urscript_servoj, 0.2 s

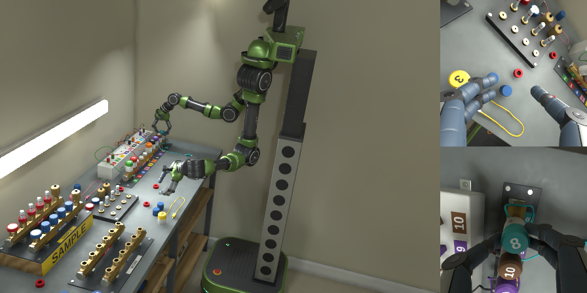R joints 1 21 78 12 -60 163, 663 -214 98, 0 1 -100, -97 -24 0, 27, tips 0 -22 144, 12 23 145, -12 23 145. L joints 62 -9 110 68 -98 70, 399 453 143, 58 0 -82, 53 -76 37, 50, tips 0 34 146, 12 -33 147, -12 -33 146. Torso joints 703. Base. Camera -161 2007 1119, 18 -89 -41, -96 -24 10
servoj([0.0232, 0.3620, 1.3627, 0.2027, -1.0541, 2.8380]) # right
rq_move(199) # right
set_thumb([0.000, -0.022, 0.144]) # right
set_index([0.012, 0.023, 0.145]) # right
set_middle([-0.012, 0.023, 0.145]) # right
servoj([1.0876, -0.1553, 1.9267, 1.1931, -1.7171, 1.2260]) # left
rq_move(154) # left
set_thumb([0.000, 0.034, 0.146]) # left
set_index([0.012, -0.033, 0.147]) # left
set_middle([-0.012, -0.033, 0.146]) # left
set_torso([0.703])
set_base([0.000, 0.000, 0.0000])

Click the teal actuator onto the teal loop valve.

servoj([0.0236, 0.3596, 1.3660, 0.2058, -1.0511, 2.8372]) # right
rq_move(228) # right
set_thumb([0.000, -0.012, 0.140]) # right
set_index([0.012, 0.014, 0.143]) # right
set_middle([-0.012, 0.014, 0.143]) # right
servoj([1.0891, -0.1556, 1.9252, 1.1934, -1.7176, 1.2240]) # left
rq_move(153) # left
set_middle([-0.012, -0.033, 0.147]) # left
set_base([0.000, 0.000, -0.0001])
